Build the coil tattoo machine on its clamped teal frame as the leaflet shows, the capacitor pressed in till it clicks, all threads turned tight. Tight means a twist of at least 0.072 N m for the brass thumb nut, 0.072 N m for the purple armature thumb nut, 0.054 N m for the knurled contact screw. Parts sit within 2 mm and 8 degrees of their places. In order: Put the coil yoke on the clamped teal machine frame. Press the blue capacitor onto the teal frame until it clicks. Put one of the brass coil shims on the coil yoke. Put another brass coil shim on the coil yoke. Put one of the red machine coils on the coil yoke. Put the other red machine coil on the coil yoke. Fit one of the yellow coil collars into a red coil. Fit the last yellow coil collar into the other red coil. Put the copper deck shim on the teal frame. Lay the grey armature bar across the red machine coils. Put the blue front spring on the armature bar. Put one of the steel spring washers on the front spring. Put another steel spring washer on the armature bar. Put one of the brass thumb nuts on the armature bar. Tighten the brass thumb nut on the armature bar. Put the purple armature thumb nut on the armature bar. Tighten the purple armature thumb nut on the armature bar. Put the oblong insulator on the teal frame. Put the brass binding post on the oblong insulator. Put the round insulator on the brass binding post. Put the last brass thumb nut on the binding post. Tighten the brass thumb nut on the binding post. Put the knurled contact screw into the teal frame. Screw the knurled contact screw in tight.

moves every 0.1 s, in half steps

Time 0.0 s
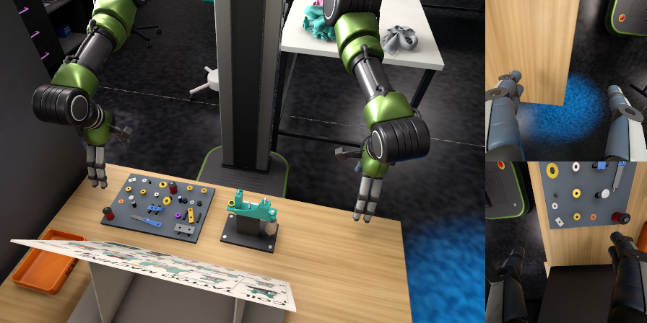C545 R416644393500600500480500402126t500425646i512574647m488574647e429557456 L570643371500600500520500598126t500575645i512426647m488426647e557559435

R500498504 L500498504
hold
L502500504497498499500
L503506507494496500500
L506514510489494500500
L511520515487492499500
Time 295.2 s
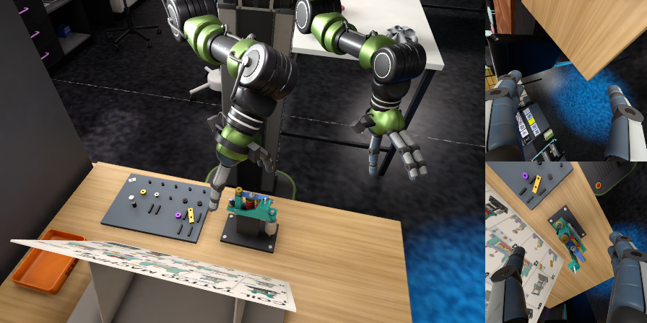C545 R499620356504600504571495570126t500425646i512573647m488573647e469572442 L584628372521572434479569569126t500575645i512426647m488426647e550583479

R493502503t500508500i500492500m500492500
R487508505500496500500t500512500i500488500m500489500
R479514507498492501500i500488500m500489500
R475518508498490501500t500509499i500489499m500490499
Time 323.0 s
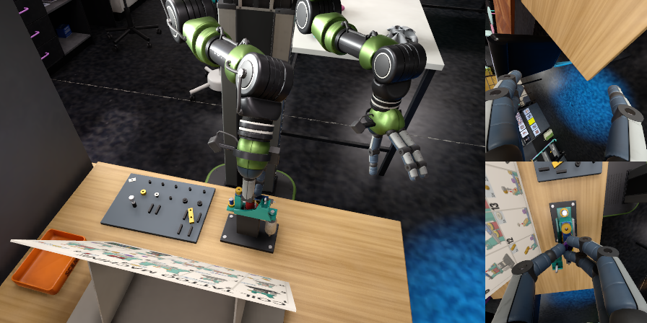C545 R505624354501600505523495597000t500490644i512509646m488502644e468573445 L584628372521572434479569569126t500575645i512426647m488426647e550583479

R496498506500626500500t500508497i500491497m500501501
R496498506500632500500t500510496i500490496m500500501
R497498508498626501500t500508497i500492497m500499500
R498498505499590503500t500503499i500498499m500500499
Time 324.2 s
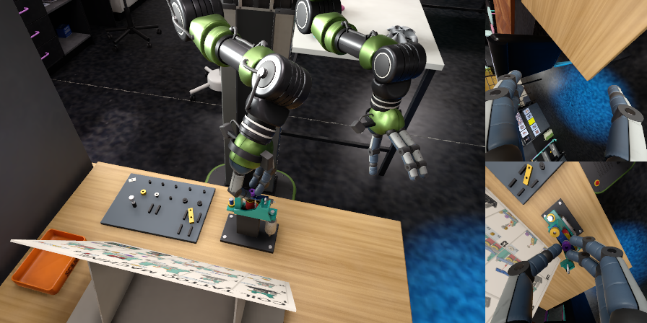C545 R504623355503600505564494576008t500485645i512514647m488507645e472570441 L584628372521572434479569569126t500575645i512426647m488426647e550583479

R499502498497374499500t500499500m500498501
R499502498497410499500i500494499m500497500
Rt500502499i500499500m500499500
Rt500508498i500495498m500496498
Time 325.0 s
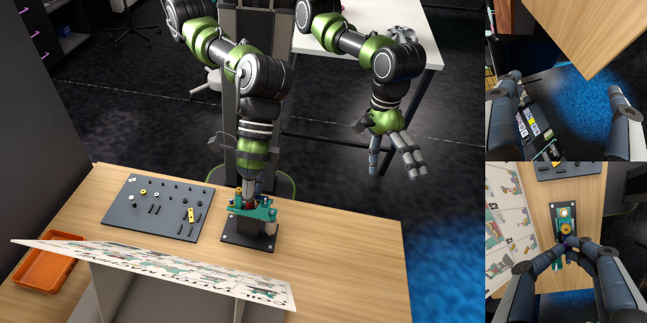C545 R504624354502600505530495595000t500490644i512509646m488504645e468573445 L584628372521572434479569569126t500575645i512426647m488426647e550583479

R496498506500626500500t500508497i500493498
R496498506498632501500t500509496i500492497
R496498506498624501500t500508497i500493498m500497499
R498498505501590502500t500503499i500498499m500499500
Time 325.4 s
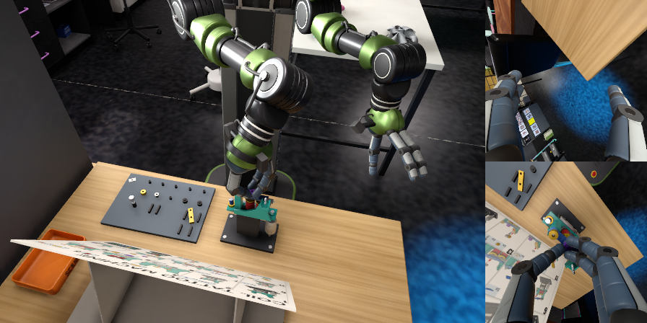C545 R504624354505600502587494550000t500490644i512509646m488503645e474568438 L584628372521572434479569569126t500575645i512426647m488426647e550583479

R498496505t500499500i500501500m500501500
R500496504t500498500i500502500m500503500
R499494503500496500500t500497500i500503500m500504500
R499494503500458500500t500497500i500504500m500505501
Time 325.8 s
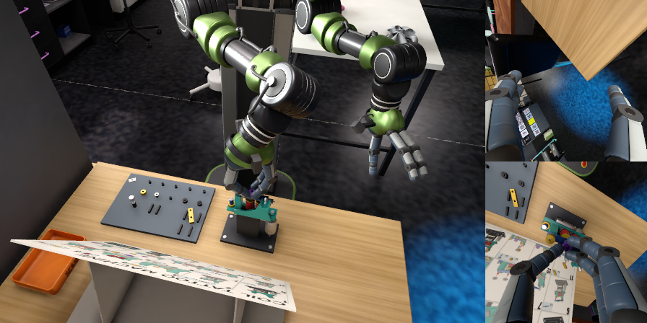C545 R504624354505600501595495531004t500487645i512511647m488505645e475565435 L584628372521572434479569569126t500575645i512426647m488426647e550583479

R501494502500416500500t500497500m500504501
R501498502500386500500t500500499m500504500
R500498500498372501500t500503501i500496500m500503501
R499500498498370501500t500503501i500495500
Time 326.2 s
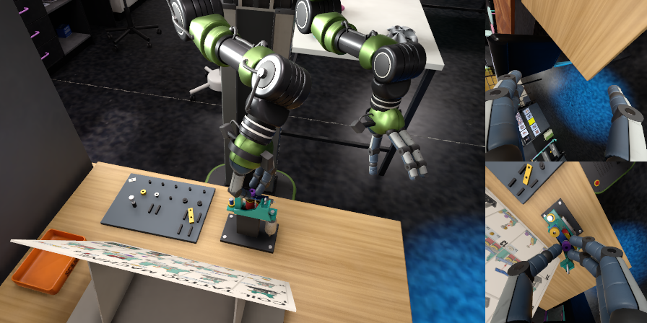C545 R504624355504600505564494577009t500486645i512513647m488509645e472570441 L584628372521572434479569569126t500575645i512426647m488426647e550583479

R499502498497376499500t500497501i500495500m500503501
R500502500497412499500i500495500
Rt500502499i500499499m500501500
R498498501t500509498i500495498m500496499
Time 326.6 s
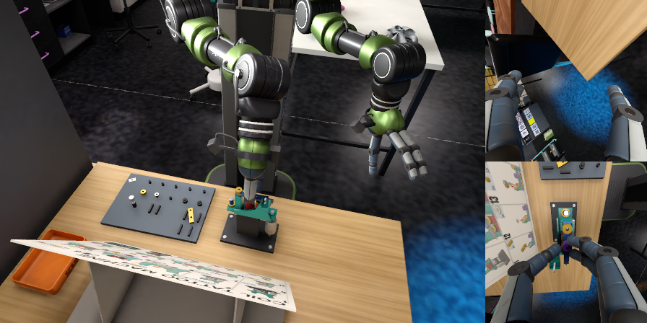C545 R505624354501600505513495599010t500484646i512510647m488512646e467574446 L584628372521572434479569569126t500575645i512426647m488426647e550583479

R498500501499504498500t500514495i500492496m500492497
R496500502500542500500i500491496m500492497
R497500503500582500500t500507497i500493497m500495498
R498498505500614500500m500495498
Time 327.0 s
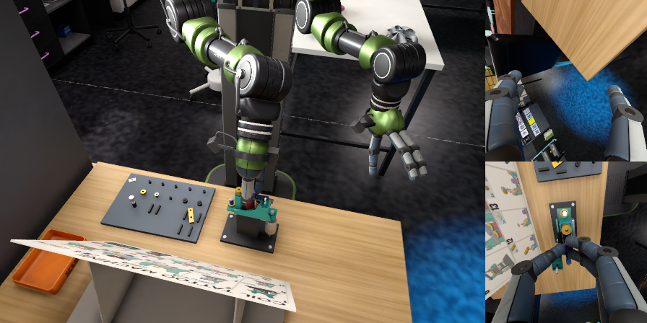C545 R504624354502600505530494595001t500490644i512507646m488509646e468573445 L584628372521572434479569569126t500575645i512426647m488426647e550583479

R498498505500628500500t500508497m500494498
R498498505498632501500t500509496i500494497m500493497
R498498505499626503500t500508497i500495498m500494498
R500496504499590503500t500503499i500499499m500498499
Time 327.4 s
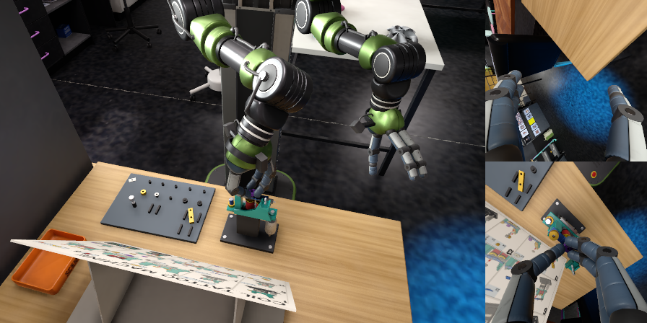C545 R504624355505600503581494558001t500490644i512507645m488508645e474568438 L584628372521572434479569569126t500575645i512426647m488426647e550583479

Rt500499500i500501500m500501500
Rt500498500i500503500m500503500
Rt500497500i500503500m500504500
Rm500503500
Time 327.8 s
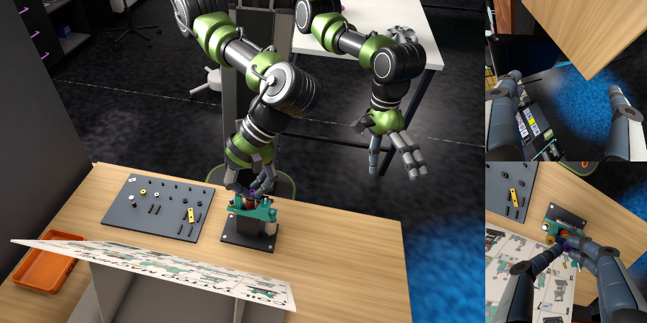C545 R504624355505600501595495531006t500487645i512510646m488511645e475565435 L584628372521572434479569569126t500575645i512426647m488426647e550583479

hold
Ri500501500
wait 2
R497496503
R499494503500476500500t500501500
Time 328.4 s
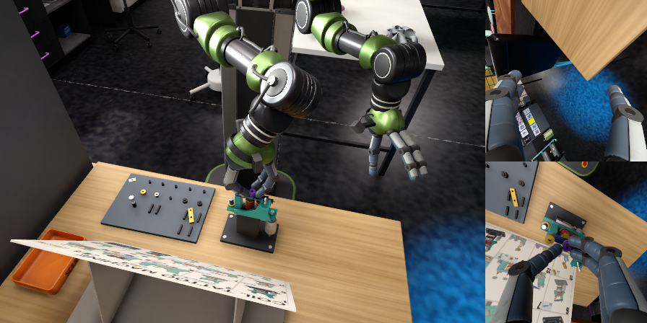C545 R504624355505600501595495531009t500486645i512512646m488513646e475565435 L584628372521572434479569569126t500575645i512426647m488426647e550583479

R498496501500438500500i500502500
R500498500500400500500t500499500m500501500
R498500501500380500500t500499500
R500498500498370501500t500503501i500497501m500497501
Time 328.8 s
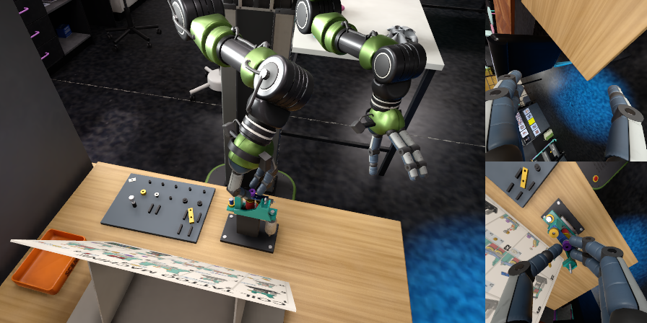C545 R504624354504600504571494570011t500486645i512513646m488513646e472569440 L584628372521572434479569569126t500575645i512426647m488426647e550583479

R500500500498368501500m500497501
R500500500497392499500
R498502501497434499500t500499500i500495500m500495500
Ri500499499m500495500
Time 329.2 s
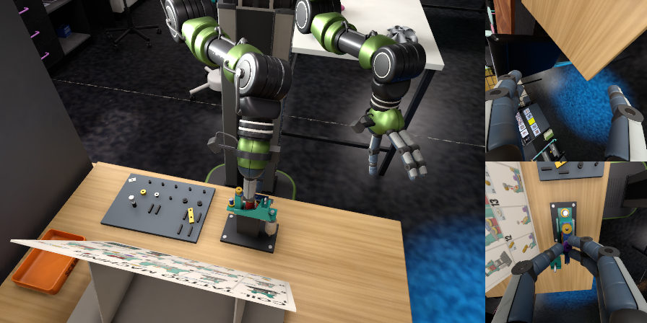C545 R505624354501600505515495599006t500488646i512511647m488510647e467573445 L584628372521572434479569569126t500575645i512426647m488426647e550583479

Rm500495500
R499500503500522500500t500503499i500497499m500498499
R496500502500564500500t500509497i500493498m500496498
R494500502500600500500t500513495i500490497m500493496
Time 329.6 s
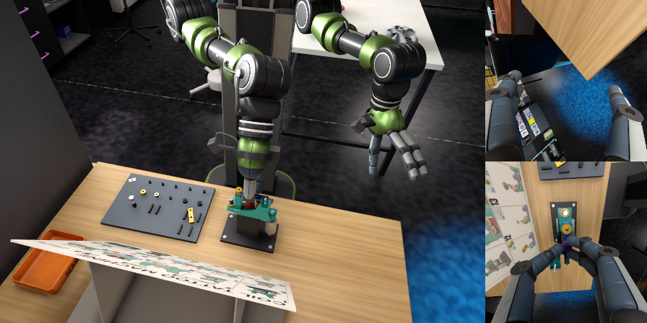C545 R504624354501600505523495597004t500488645i512509646m488508647e468573445 L584628372521572434479569569126t500575645i512426647m488426647e550583479

R495498504500622500500t500510496i500492497m500494497
R498498505500630500500
R498498505500632500500t500510496i500492497m500494497
R498496505498608501500t500509496i500494497m500495497
